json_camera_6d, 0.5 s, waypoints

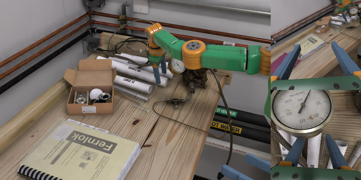R 108 -59 1194, 18 65 74, -45 72 -53, 50. L 211 151 576, -64 -28 72, 76 -10 64, 80. Camera 1611, 0 -83 -56
{"right": {"position": [0.108, -0.059, 1.194], "rotation": [0.875, 0.238, -0.421, -0.450, 0.718, -0.530], "gripper": 0.050}, "left": {"position": [0.211, 0.151, 0.576], "rotation": [0.113, -0.954, -0.278, 0.763, -0.096, 0.639], "gripper": 0.080}}

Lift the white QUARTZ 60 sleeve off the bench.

{"right": {"position": [0.115, -0.040, 1.218], "rotation": [0.875, 0.238, -0.422, -0.451, 0.717, -0.532], "gripper": 0.050}, "left": {"position": [0.211, 0.152, 0.576], "rotation": [0.114, -0.954, -0.278, 0.763, -0.095, 0.640], "gripper": 0.080}}
